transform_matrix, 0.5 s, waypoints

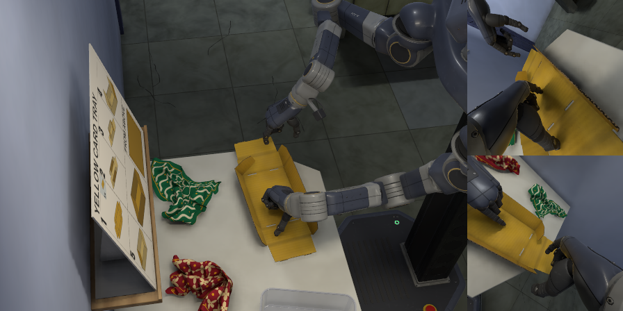R 428 -153 82, -10 0 -99, 99 7 -10, 49, tips 15 3 124, 15 90 125, 6 43 74, -10 40 66, -21 39 60. L 487 59 11, 37 -1 -93, 0 100 -1, 72, tips 11 13 121, 15 -106 123, 6 -44 75, -10 -40 67, -22 -39 60. Base. Camera 765 977 1484, -11 -61 -79, -99 16 1
right matrix: -0.067 0.992 -0.103 0.428 0.998 0.067 -0.005 -0.153 0.002 -0.103 -0.995 0.082; gripper: 0.049; thumb: 0.015 0.003 0.124; index: 0.015 0.090 0.125; middle: 0.006 0.043 0.074; ring: -0.010 0.040 0.066; little: -0.021 0.039 0.060
left matrix: -0.930 0.003 0.368 0.487 -0.001 1.000 -0.011 0.059 -0.368 -0.010 -0.930 0.011; gripper: 0.072; thumb: 0.011 0.013 0.121; index: 0.015 -0.106 0.123; middle: 0.006 -0.044 0.075; ring: -0.010 -0.040 0.067; little: -0.022 -0.039 0.060
base: 0.000 0.000 0.000

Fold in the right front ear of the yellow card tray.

right matrix: -0.059 0.992 -0.110 0.429 0.998 0.058 -0.006 -0.153 0.000 -0.111 -0.994 0.028; gripper: 0.048; index: 0.015 0.091 0.125; little: -0.021 0.039 0.059
left matrix: -0.940 -0.009 0.342 0.488 0.001 1.000 0.028 0.063 -0.342 0.027 -0.939 -0.011; gripper: 0.057; thumb: 0.023 0.009 0.122; index: 0.021 -0.091 0.127; middle: 0.006 -0.043 0.075; little: -0.021 -0.038 0.060
